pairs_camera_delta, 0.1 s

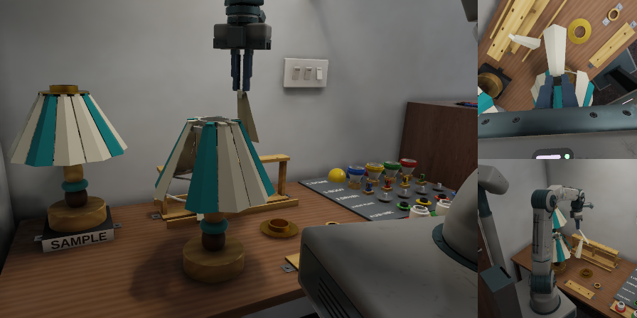R 5 -157 703, -2 96 28, 94 12 -32, 11. Base. Camera 1157, 2 -96 -26

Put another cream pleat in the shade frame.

position x=-7 y=+15 z=-52 rotation rx=-0.5 ry=+8.8 rz=+1.9 grip=-3 | base forward=+0 left=+0 turn_left=+0.0
